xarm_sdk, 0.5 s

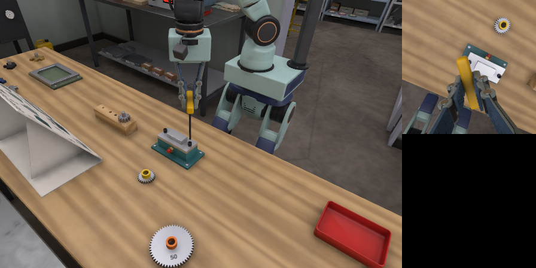R 502 49 220, 0 1 -100, 67 -75 0, 17. Base. Camera 964 439 596, -62 -47 -63, -62 78 3
arm.set_servo_cartesian([502.1, 48.6, 219.8, -179.8, -0.4, 41.8])
arm.set_gripper_position(103)
base.move(0.0, 0.0, 0.0)

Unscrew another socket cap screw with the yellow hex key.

arm.set_servo_cartesian([502.6, 48.8, 216.0, -179.7, -0.4, -21.9])
arm.set_gripper_position(1)
base.move(-0.1, 0.1, 0.0)
